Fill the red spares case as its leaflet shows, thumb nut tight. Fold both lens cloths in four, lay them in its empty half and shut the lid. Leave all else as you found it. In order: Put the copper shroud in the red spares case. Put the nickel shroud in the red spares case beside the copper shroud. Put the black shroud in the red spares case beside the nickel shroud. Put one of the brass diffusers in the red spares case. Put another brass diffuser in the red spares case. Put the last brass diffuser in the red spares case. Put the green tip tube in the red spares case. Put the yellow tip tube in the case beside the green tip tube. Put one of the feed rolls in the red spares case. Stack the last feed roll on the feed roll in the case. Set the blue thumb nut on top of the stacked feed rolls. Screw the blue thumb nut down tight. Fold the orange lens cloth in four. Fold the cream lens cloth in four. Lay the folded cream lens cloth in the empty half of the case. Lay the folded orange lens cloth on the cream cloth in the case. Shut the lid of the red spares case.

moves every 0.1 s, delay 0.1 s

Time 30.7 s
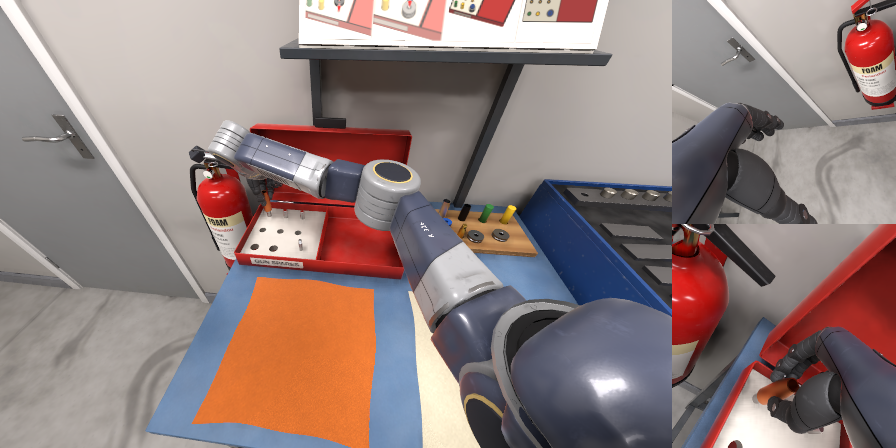C542 R449605386500600501511499599014t515531624i524559625m506561625r490543556l478542551e519561328 L379545297500600500541500409096t515512623i521394624m504394625r487393622l472396602e373557232 E476542

R501504499
R501504500
R501505499
R502505499
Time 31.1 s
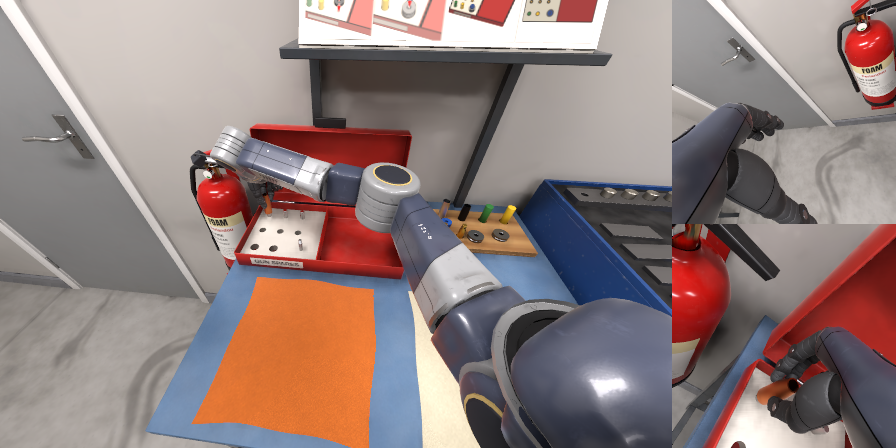C542 R449608386500600501511499599013t515531624i524559625m506561625r490543556l478542551e520563328 L379545297500600500541500409096t515512623i521394624m504394625r487393622l472396602e373557232 E476542

R502504499
R502504499
R501504499
R501504500
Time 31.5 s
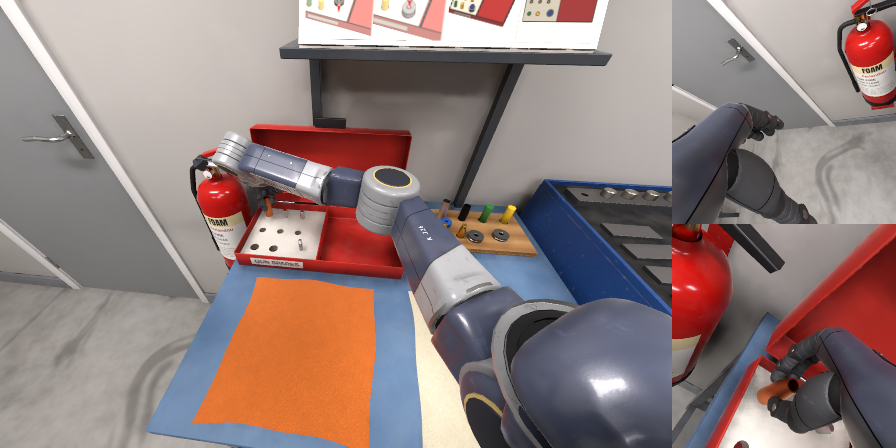C542 R449610386500600501511499599013t515531624i524559625m506561625r490543556l478542551e520564328 L379545297500600500541500409096t515512623i521394624m504394625r487393622l472396602e373557231 E476542

R501503499
hold
R502501499
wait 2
Rt501507498i499496499m500497499
Rt500499500i500499500m500499500
Rt500498500i500502500m500502500
Rt500498500i500503500m500503500
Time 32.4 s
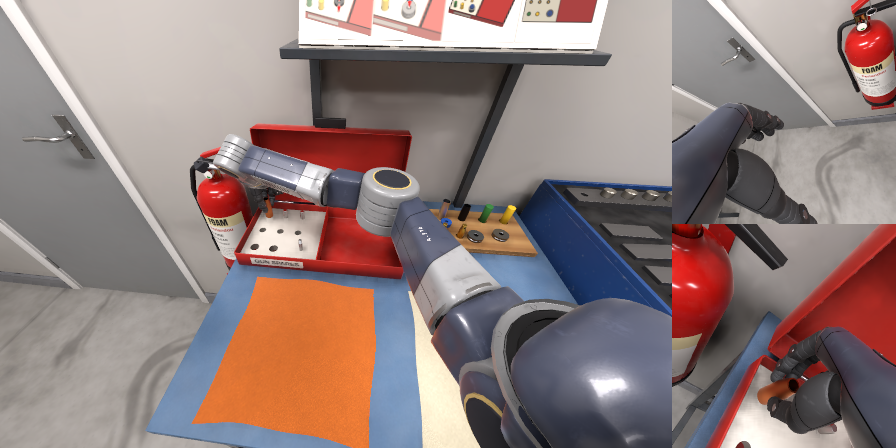C542 R449611386500600501511499599015t515530624i524560626m506561625r490543556l478542551e520564328 L379545297500600500541500409096t515512623i521394624m504394625r487393622l472396602e373557232 E476542

R501501499t500497500i500504500m500504500
Rt500493500i500509500m500508500r500499502l500499501
Rt500492500i500511500m500509500r500497503l500499504
Rr500498506l500499503
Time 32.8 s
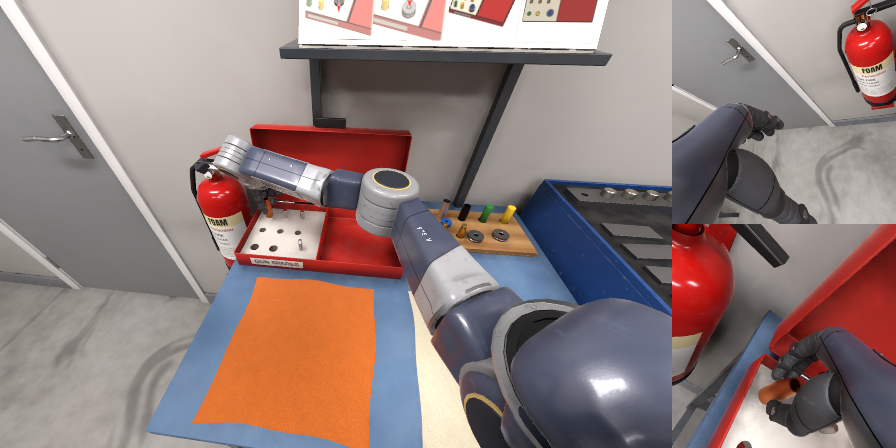C542 R449611386500600501511499599028t514525624i524567625m506568625r490542557l478541552e520565328 L379545297500600500541500409096t515512623i521394624m504394625r487393622l472396602e373557232 E476542

Rr500499504l501499505
Rr500500503l500500503
Rr500500502l500500503
Rr500500502l500500502
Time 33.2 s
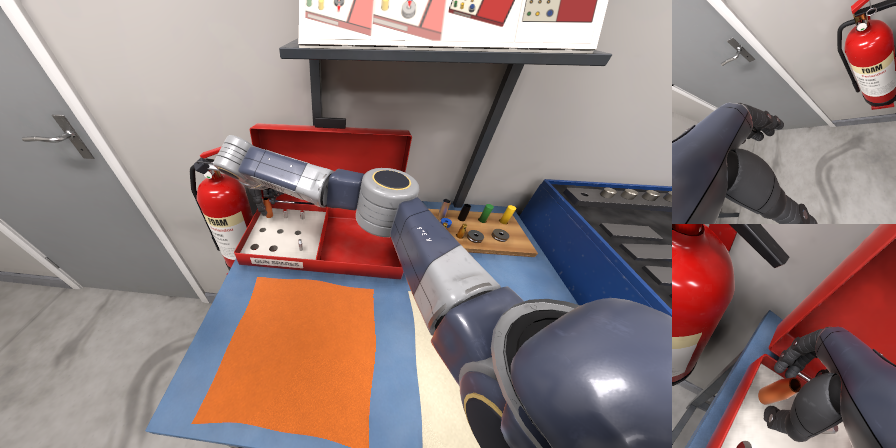C542 R449611386500600501511499599038t514520624i524573626m506573625r490540563l478540557e520565328 L379545297500600500541500409096t515512623i521394624m504394625r487393622l472396602e373557232 E476542

Rr500500502
Rr500500502
Rr500500502
Rl500499501
hold
R502495499l501499501
R502487499e498491499 Le500501501
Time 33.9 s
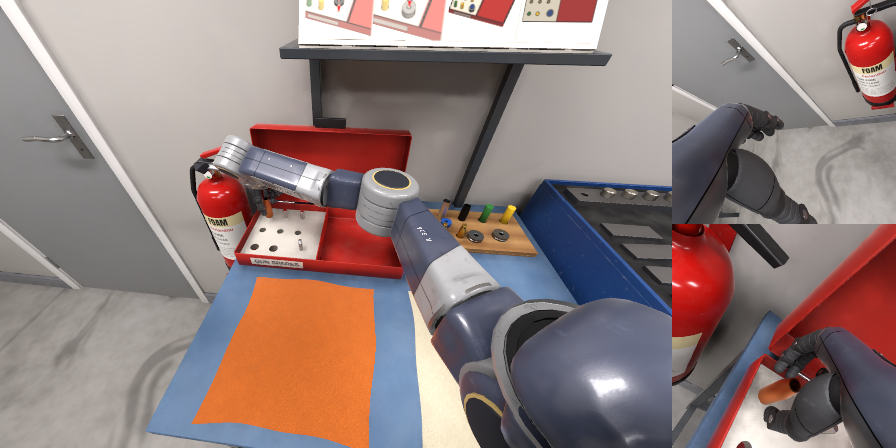C542 R449611386500600501511499599038t514520624i524573626m506573625r490540566l478539559e520565328 L379545297500600500541500409096t515512623i521394624m504394625r487393622l472396602e373557232 E476542

R501482499
R501480499
R501480499
R501480500
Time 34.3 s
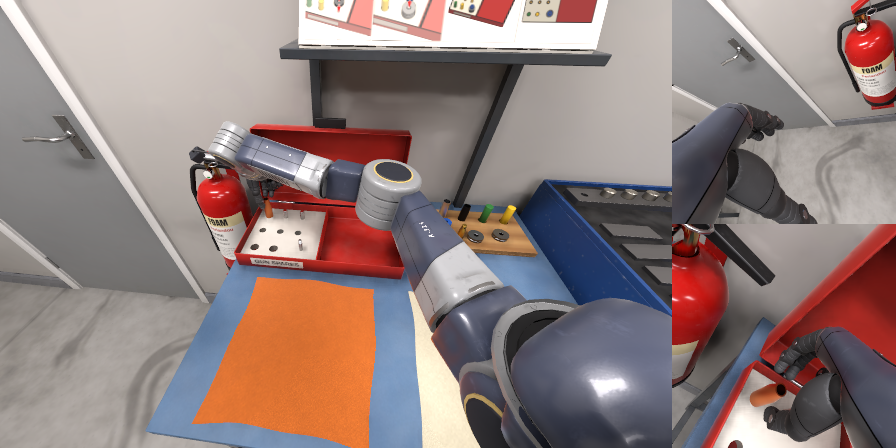C542 R449604386500600501511499599038t514520624i524573626m506573625r490540566l479539560e520561328 L379545297500600500541500409096t515512623i521394624m504394625r487393622l472396602e373557232 E476542

R506483492t501499500i500501500m500501500
R516488477499500500500
R523490468m500501500e531495507
R525490465e528494506
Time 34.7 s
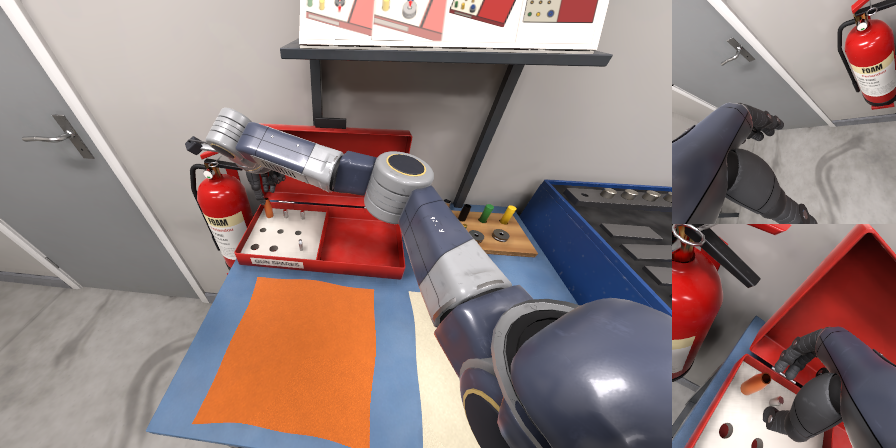C542 R453597379499600500511500599039t515519624i524574626m506574625r490540566l479539560e524558329 L379545297500600500541500409096t515512623i521394624m504394625r487393622l472396602e374557232 E476542

R530493472499500499500e531497504
R540497485e540501503
R548500494e547503501
R551500496e548502498
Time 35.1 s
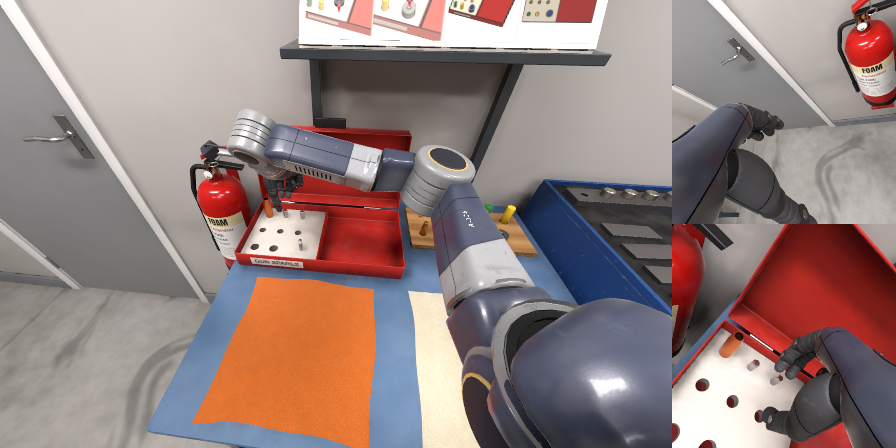C542 R467595370500600500511500599040t515519624i524574626m506574625r490540566l479539560e539556331 L379545297500600500541500409096t515512623i521394624m504394625r487393622l472396602e374557232 E476542

R551500496
R551499496
R550500496
R550500497e545504485
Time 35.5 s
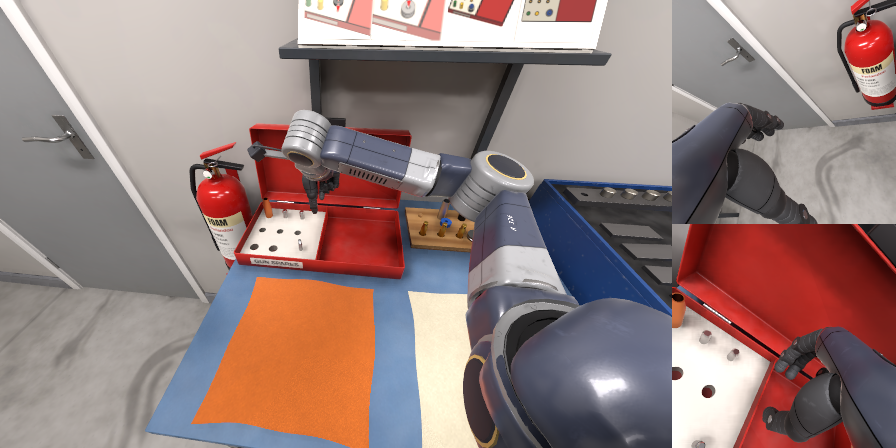C542 R489595369500600500511500599040t515519624i524574626m506574625r490540566l479539560e560558329 L379545297500600500541500409096t515512623i521394624m504394625r487393622l472396602e373557232 E476542

R550500497e543503482
R550499496e542505479
R549499496e541505476
R549499496
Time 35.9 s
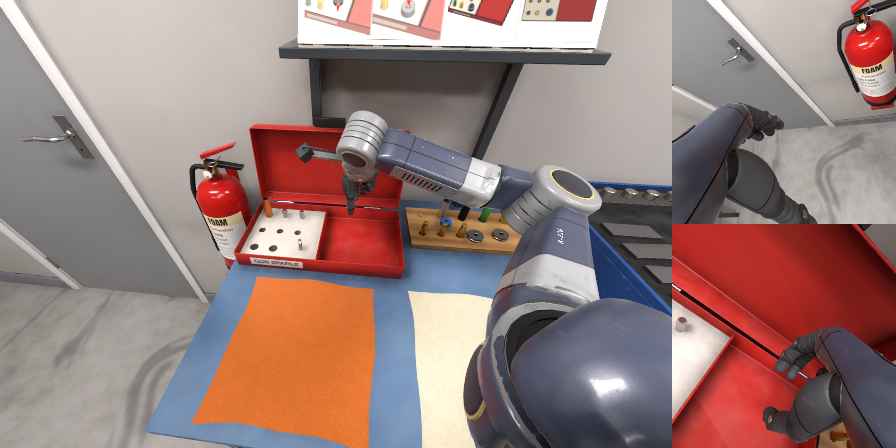C542 R513595367500600500511500599040t515519624i524574626m506574625r490540566l479539560e584561318 L379545297500600500540500409096t515512623i521394624m504394625r487393622l472396602e373557232 E476542

R549500496
R550500496
R549499496e531507467
R549499496e529507465
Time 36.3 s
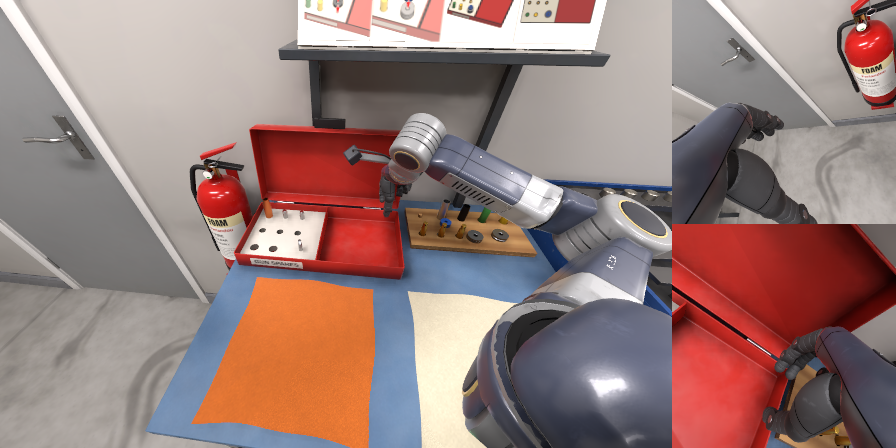C542 R532595366500600500511500599040t515519624i524574626m506574625r490540566l479539560e596564308 L378545297500600500541500409096t515512623i521394624m504394625r487393622l472396602e373557232 E476542

R547500499e524508467
R543501504e517507473
R541501507e513507477
R540502508e511507479
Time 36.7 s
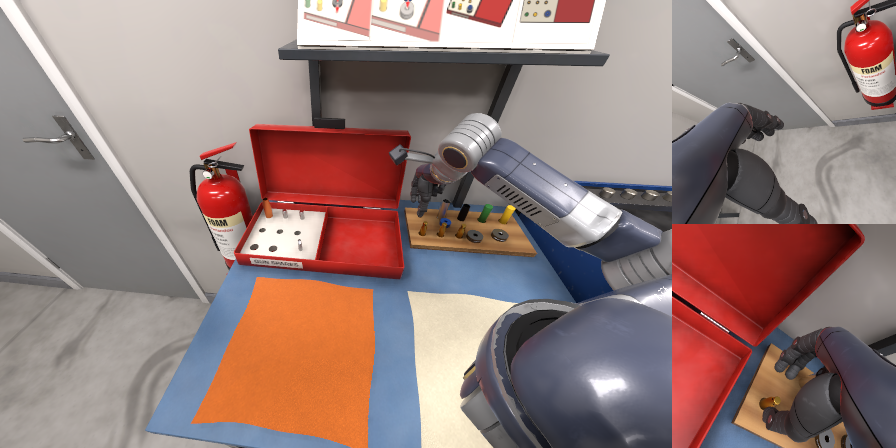C542 R552596367500600499511501599040t515519624i524574626m506574625r490540566l479539560e606568294 L378545297500600500540500409096t515512623i521394624m504394625r487393622l472396602e373557232 E476542

R540502508
R540501508
R533502511
R520506516
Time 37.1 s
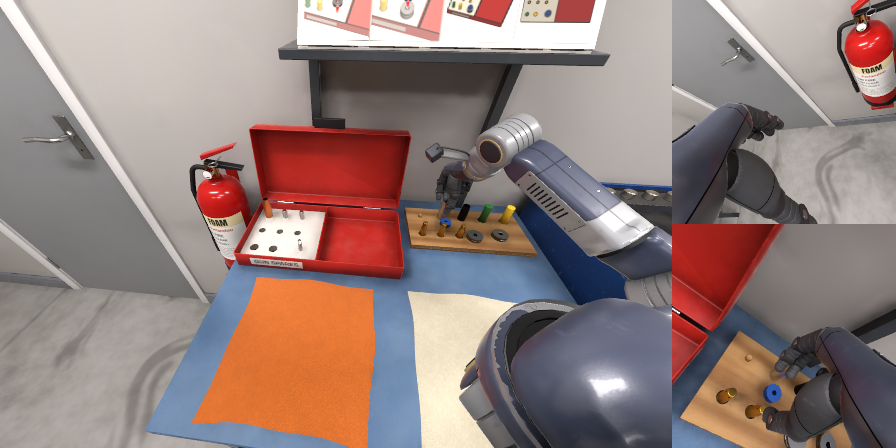C542 R569596371500600499511501599040t515519624i524574626m506574625r490540566l479539560e610571286 L378545297500600500541500409096t515512623i521394624m504394625r487393622l472396602e373557232 E476542

R512508520e496501509
R509508522e495501511
R509508522e494502512
R510508521e494501512
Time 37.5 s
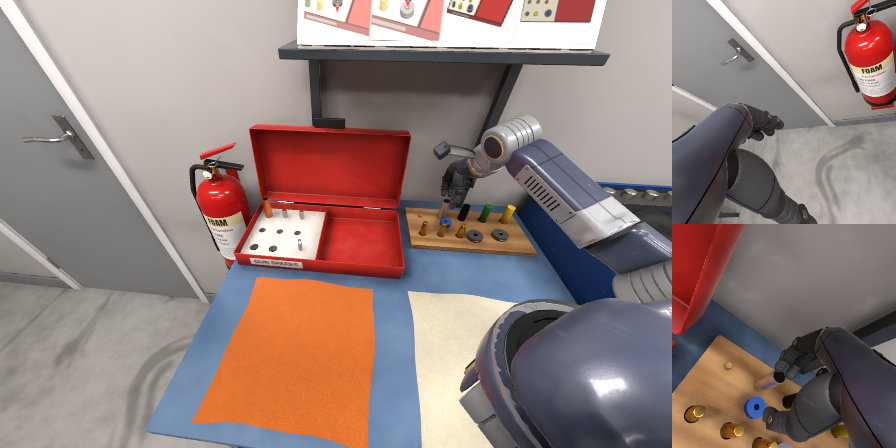C542 R574600380500600499511501599040t515519624i524574626m506574625r490540566l479539560e609572288 L378545297500600500541500409096t515512623i521394624m504394625r487393622l472396602e373557232 E476542

R508510516
R503512507
R500514500
R500515498
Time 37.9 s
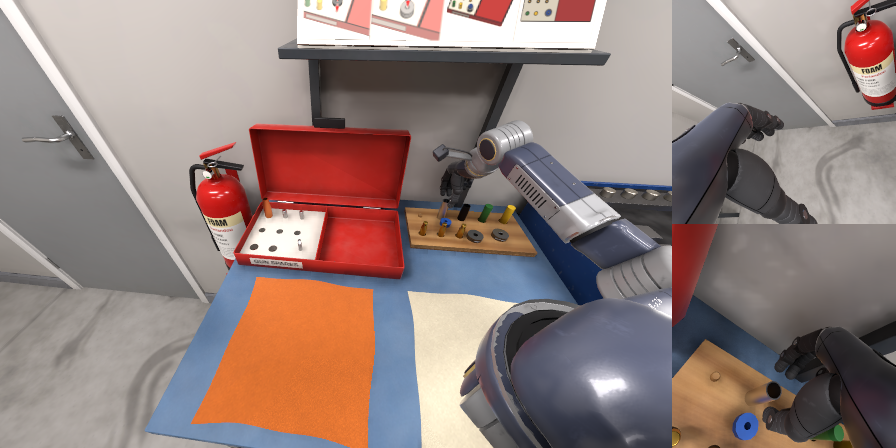C542 R577605386500600499511501599040t515519624i524574626m506574625r490540566l479539560e607573292 L378545297500600500541500409096t515512623i521394624m504394625r487393622l472396602e373557232 E476542

R500515499
R500515499
R500511499
R500505499
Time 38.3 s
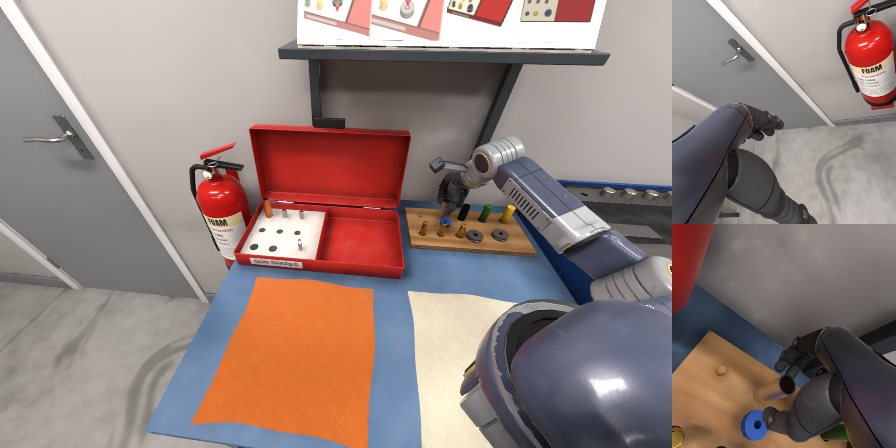C542 R577612386500600499511501599040t515519624i524574626m506574625r490540566l479539560e607578290 L378545297500600500541500409096t515512623i521394624m504394625r487393622l472396602e373557232 E476542

hold
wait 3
R499499499
hold
R499498499
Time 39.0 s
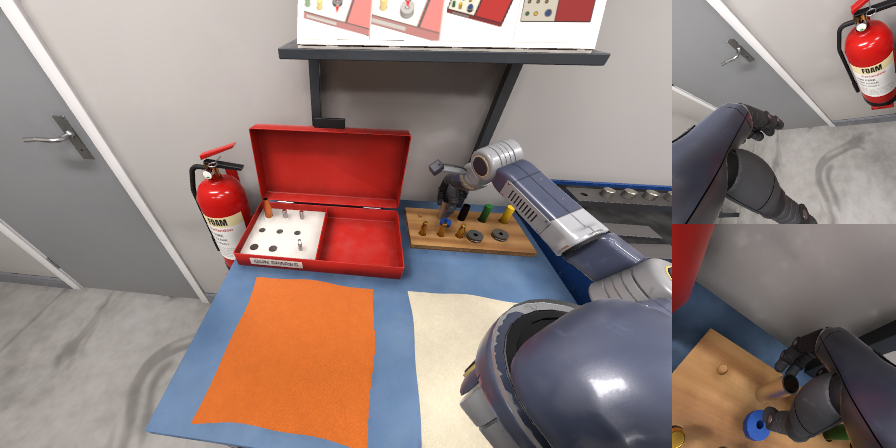C542 R577613386500600499511501599040t515519624i524574626m506574625r490540566l479539560e607579290 L378545297500600500541500409096t515512623i521394624m504394625r487393622l472396602e373557232 E476542

hold
R499499499
hold
Rt500504500i500495500m500496500
Rt500505500m500495500
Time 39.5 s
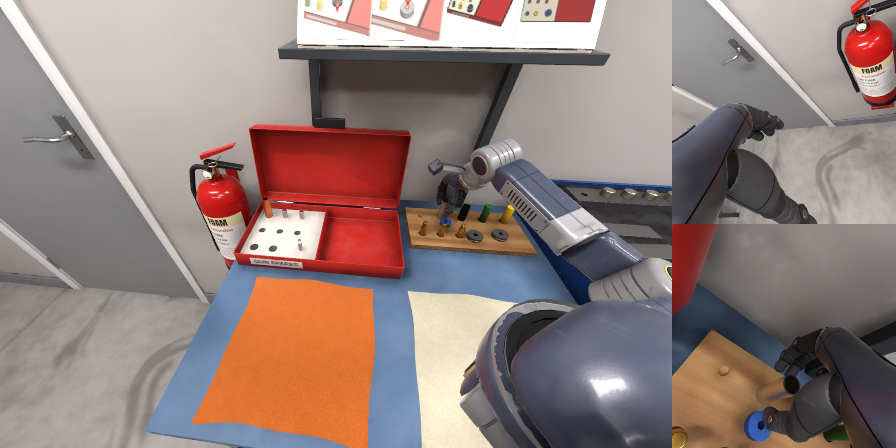C542 R577612386500600499511501599040t515519624i524574626m506574625r490540566l479539560e607578291 L378545297500600500541500409096t515512623i521394624m504394625r487393622l472396602e373557232 E476542

Rt500505500i500494500
Rt500504500i500494500m500495500
Rt500504500i500494500m500495500
Rt500504500i500494500m500495500
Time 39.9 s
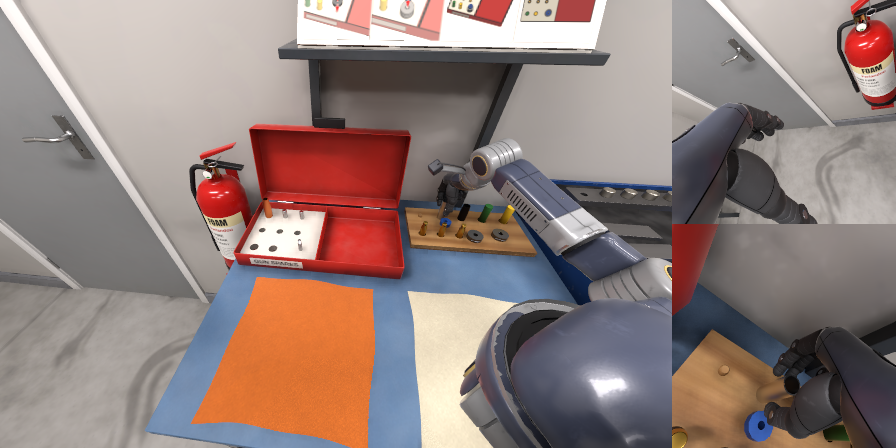C542 R577612386500600499511501599028t515525624i524567626m506569625r490540566l479539560e607578291 L378545297500600500541500409096t515512623i521394624m504394625r487393622l472396602e373557232 E476542

Rt500504500i500494500m500495500
Rt500504500i500494500m500495500
Rt499504500i500494500m500495500
Rt499500500i500499499m500495500
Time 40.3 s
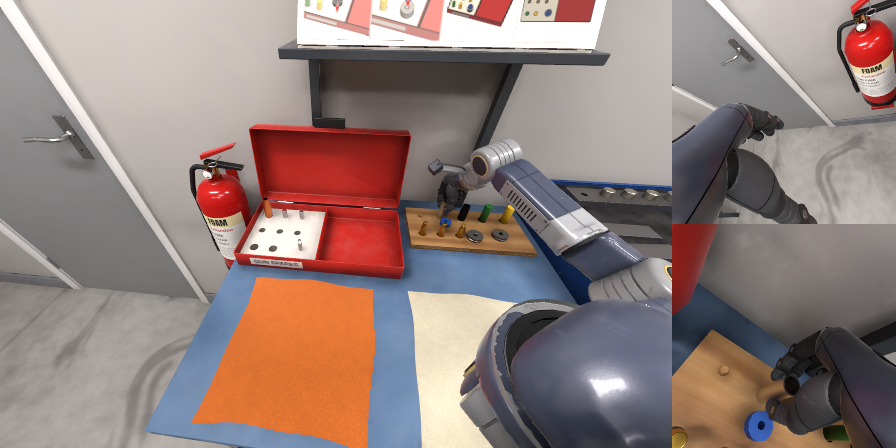C542 R577612386500600499511501599017t515529624i524561626m506562625r490540566l479539560e607578291 L378545297500600500541500409096t515512623i521394624m504394625r487393622l472396602e373557232 E476542

Rt500502500i500497499m500499500
Rt501508498i499495498m500498499r500500499l500500499
Rt502514496i499493498m500497498r500500497l500500497
Rt501512497l501500497
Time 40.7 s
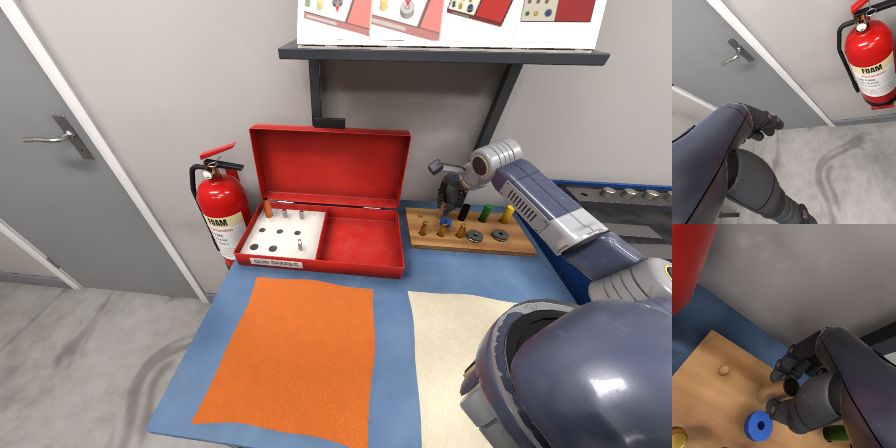C542 R577612386500600499511501599016t515529625i524559626m506560626r490540566l479539560e607578291 L378545297500600500541500409096t515512623i521394624m504394625r487393622l472396602e373557232 E476542

Rt501512497i498493498m500495498r500500497
Ri498492498r500500497l501501497
Rt502512497
Rr500500497l500500498
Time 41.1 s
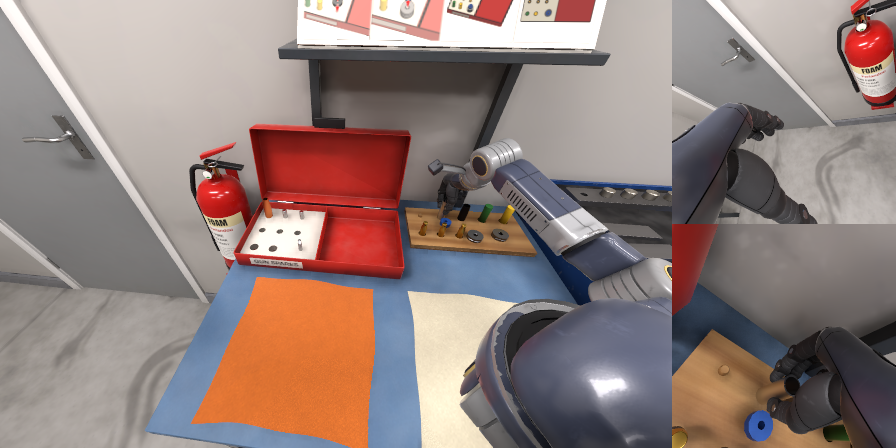C542 R577612386500600499511501599014t515530624i524559626m507560625r491540561l480539555e607578291 L378545297500600500541500409096t515512623i521394624m504394625r487393622l472396602e373557232 E476542

Rr500500497l500500498
Rt502513496m499494497l500500498
Rr499501498l500501498
R500498498t502514496
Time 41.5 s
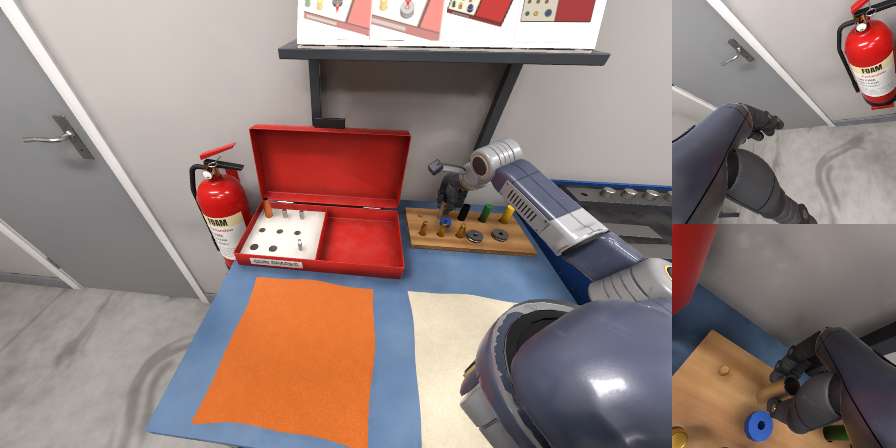C542 R577612386500600499511501599014t515530624i524558626m506560625r491540558l479540553e607579291 L378545297500600500541500409096t515512623i521394624m504394625r487393622l472396602e373557232 E476542

R500494498l500501499
R500488499i498492497r500501499l500501499
R500485499e501490502
R500485499t502515496r500501499l500501499e501489502
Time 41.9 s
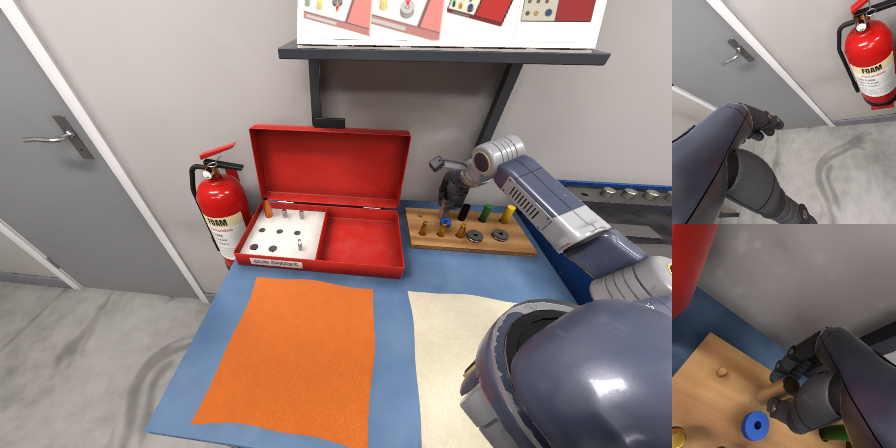C542 R577609386500600499511501599014t515530624i524558626m506560625r490541557l478541552e607578291 L378545297500600500541500409096t515512623i521394624m504394625r487393622l472396602e373557232 E476542

R500485499r500502499
R500484499i499491497
R500478496
R499473492
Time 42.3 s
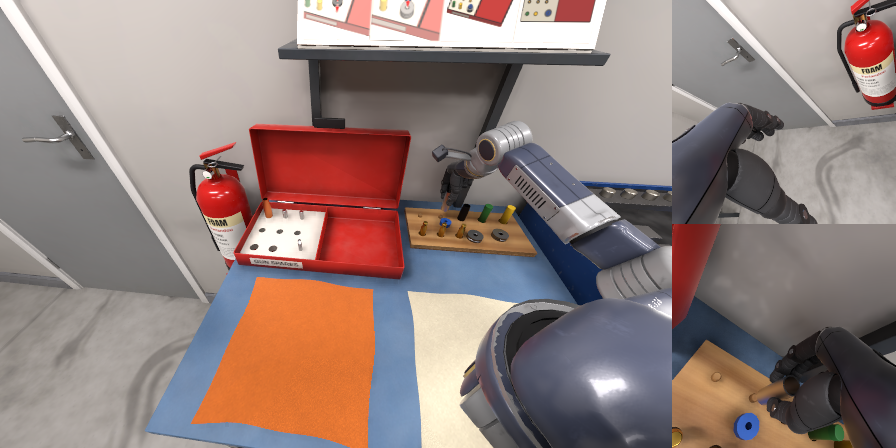C542 R577602386500600499511501599013t515530624i525558626m506560625r490543556l478542551e607572292 L378545297500600500541500409096t515512623i521394624m504394625r487393622l472396602e373557232 E476542

R492479483
R486489475e505495491
R483494471e506497488
R481495472e505497490
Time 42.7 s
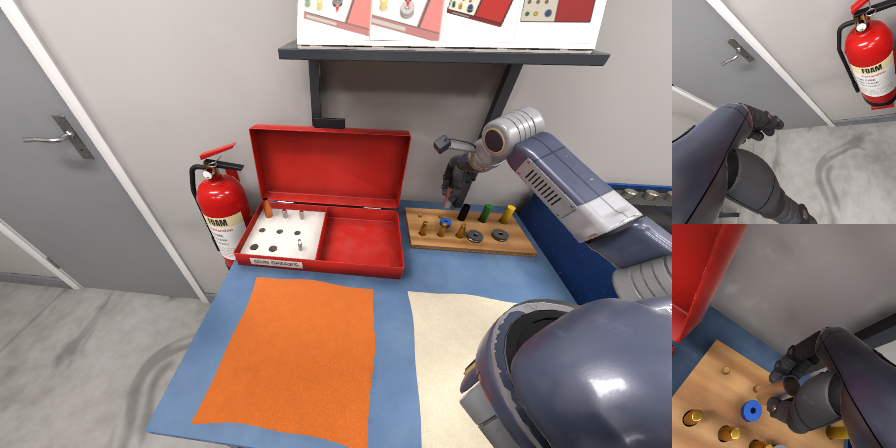C542 R573596378500600500511500599013t515530624i525558626m506560625r490543556l478542551e609570289 L378545297500600500541500409096t515512623i521394624m504394625r487393622l472396602e373557232 E476542

R472497478e500498501
R462499485e495496512
R457499489e493494517
R458499489500500500500e490492520
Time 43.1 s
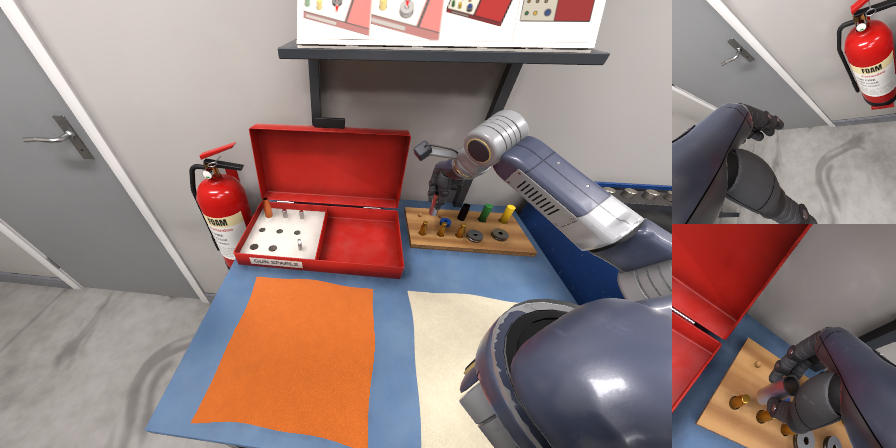C542 R557595369500600500511500599013t515530624i525558626m506560625r490543556l478542551e608568291 L378545297500600500541500409096t515512623i521394624m504394625r487393622l472396602e373557232 E476542

R459499488t503515495m500493497
R458499489
R455499493500500501500
R452499498e474490534
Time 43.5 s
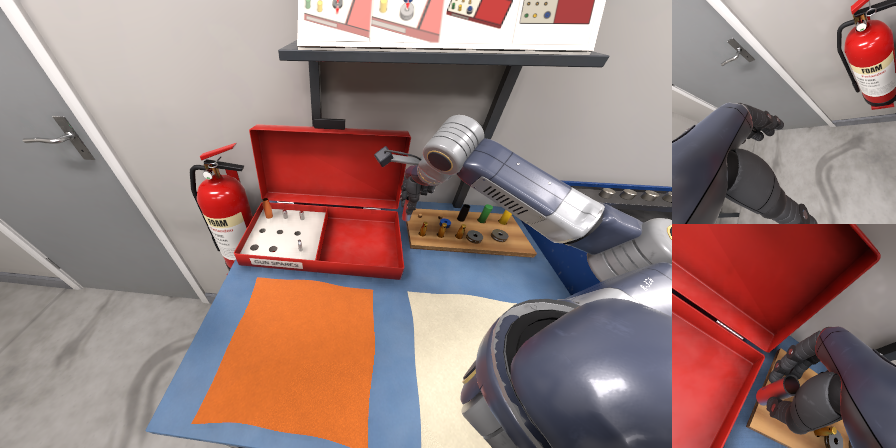C542 R541596366500600500511500599013t515531624i525558626m506560625r490543556l478542551e604567298 L378545297500600500541500409096t515512623i521394624m504394625r487393622l472396602e373557232 E476542

R450499501e468489536
R450499501e464489535
R450499501e463491532
R450499501e459492530
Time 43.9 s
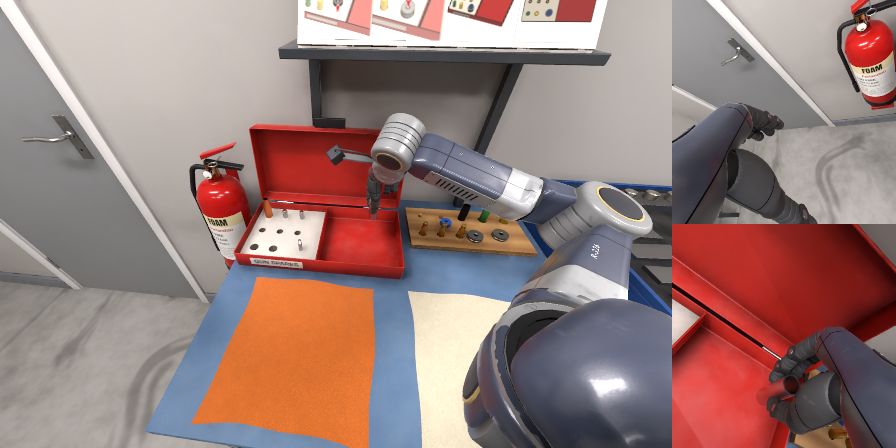C542 R516595366500600500511500599013t515531624i525558626m506560625r490543556l478542551e587561316 L379545297500600500541500409096t515512623i521394624m504394625r487393622l472396602e373557232 E476542

R450499501
R451499501501500500500
R451499500
R450499501e452495517
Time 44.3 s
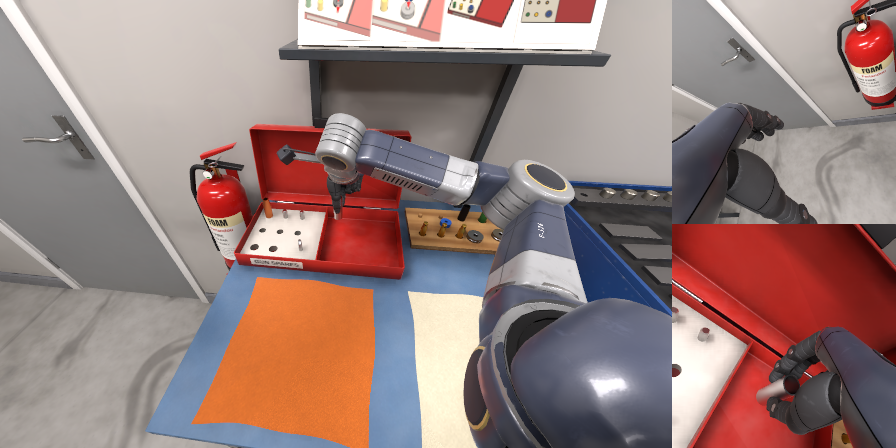C542 R497595367500600500511500599013t515531624i525558626m506560625r490543556l478542551e573560325 L379545297500600500541500409096t515512623i521394624m504394625r487393622l472396602e373557232 E476542

R450499501e452493513
R453499502e454494509
R461501508
R469503516
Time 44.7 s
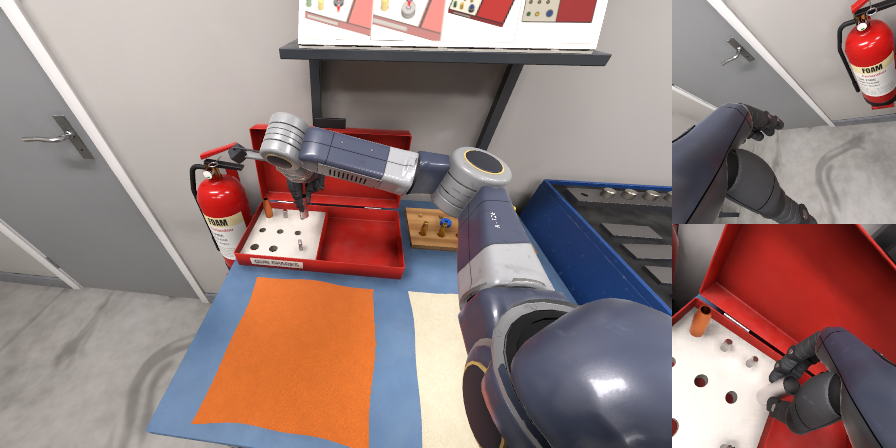C542 R474595369500600500511500599013t515531624i525558626m506560625r490543556l478542551e548557331 L379545297500600500541500409096t515512623i521394624m504394625r487393622l472396602e373557232 E476542

R473504520
R475504519
R483506518
R492508517
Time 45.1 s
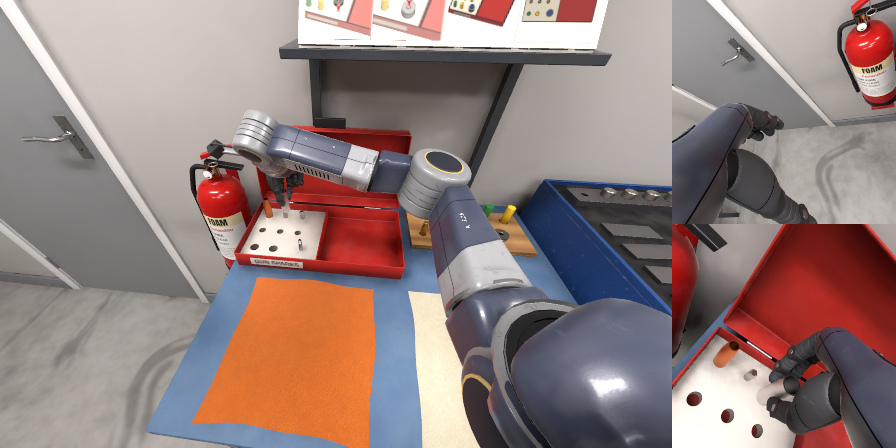C542 R464597377500600500511500599013t515531624i525558626m506560625r490543556l478542551e538558331 L379545297500600500541500409096t515512623i521394624m504394625r487393622l472396602e373557232 E476542

R496508517e491501499
R497508515
R498504509
hold
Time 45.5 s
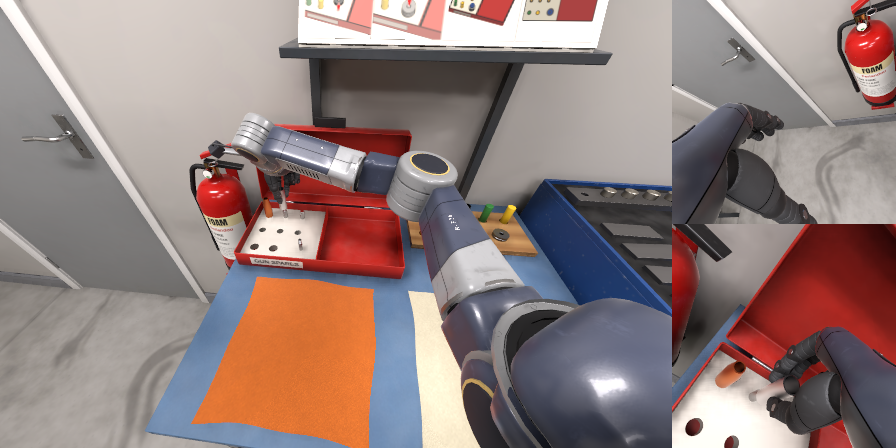C542 R461601384500600500511500599013t515531624i525558626m506560625r490543556l478542551e533559331 L379545297500600500541500409096t515512623i521394624m504394625r487393622l472396602e373557232 E476542

hold
hold
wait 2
R502500499
hold
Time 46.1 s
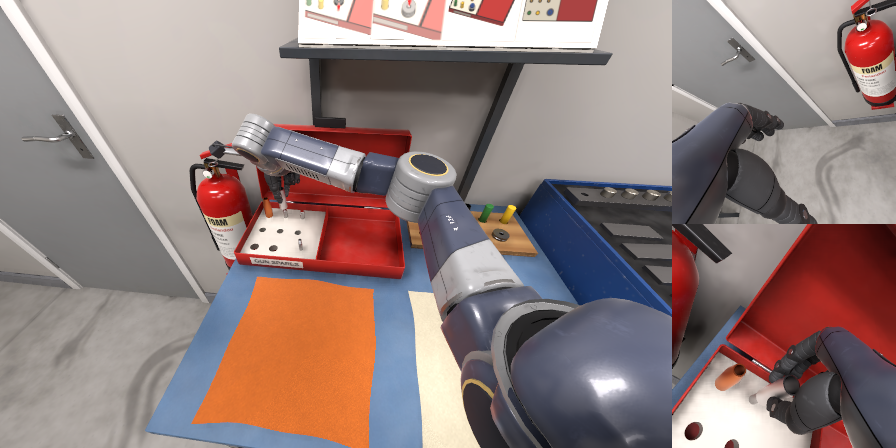C542 R461601384500600501511500599013t515531624i525558626m506560625r490543556l478542551e533559331 L379545297500600500541500409096t515512623i521394624m504394625r487393622l472396602e373557232 E476542

hold
R502499500
hold
hold
R501500499
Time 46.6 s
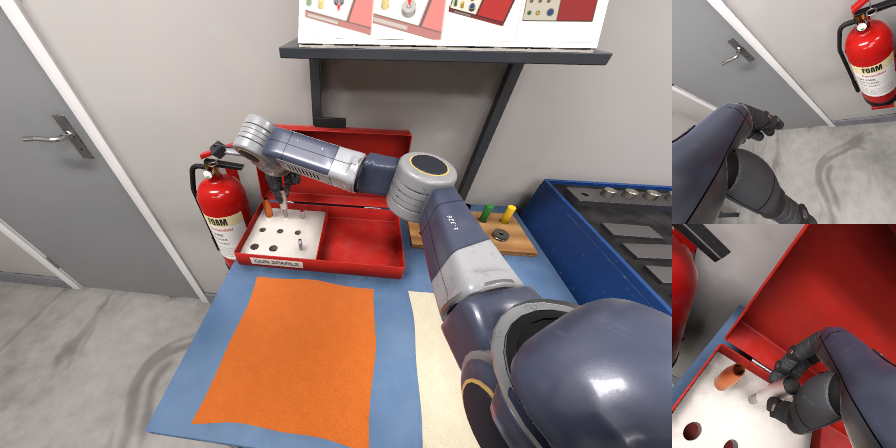C542 R461601384500600501511500599013t515531624i525558626m506560625r490543556l478542551e533559331 L379545297500600500541500409096t515512623i521394624m504394625r487393622l472396602e373557232 E476542

R501502500
R501504501499500500500t504515496i497491497
R502505501
R501504499
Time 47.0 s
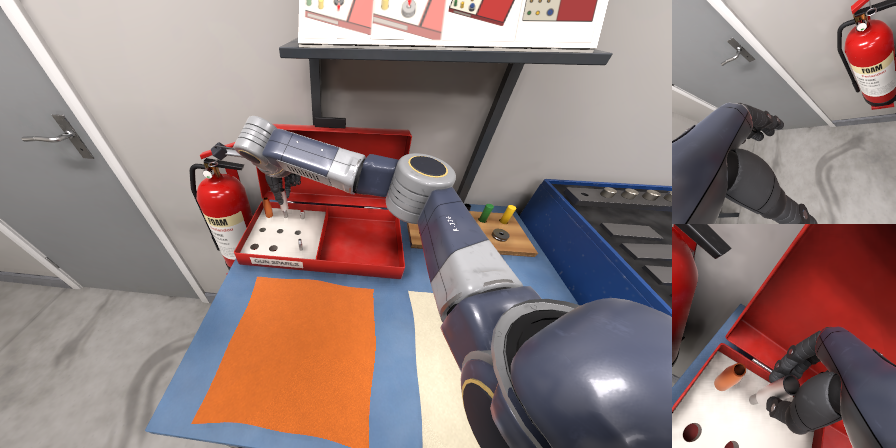C542 R461603385500600499511501599013t517530624i524558626m506559625r490543556l478542551e533560331 L379545297500600500541500409096t515512623i521394624m504394625r487393622l472396602e373557232 E476542

R501504499
R501504499
R501504499t500515496m500494498
R501504499
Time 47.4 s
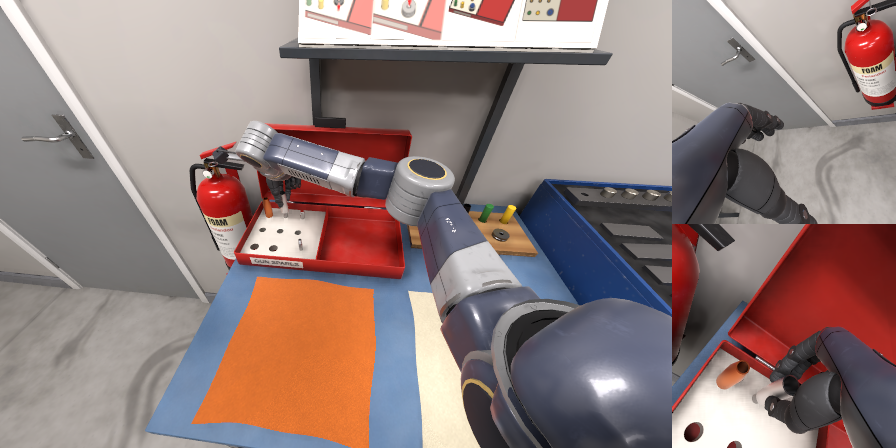C542 R461605385500600499511501599013t518531624i524559626m506559625r490543556l478542551e533561331 L379545297500600500541500409096t515512623i521394624m504394625r487393622l472396602e373557232 E476542

R501505499
R502505499
R502504500
R501504500
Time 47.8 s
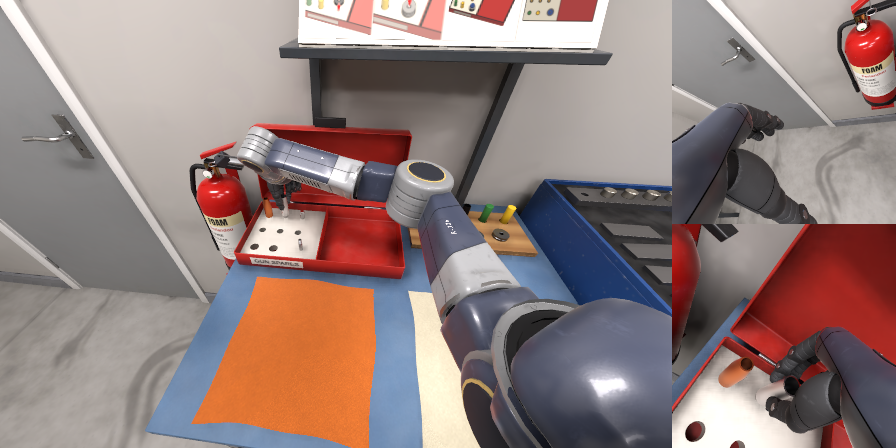C542 R462607384500600500511500599013t516530625i524558626m507559625r490543556l478542551e533562331 L379545297500600500541500409096t515512623i521394624m504394625r487393622l472396602e373557232 E476542

R501504499
R501504499
R501504499
R501504499
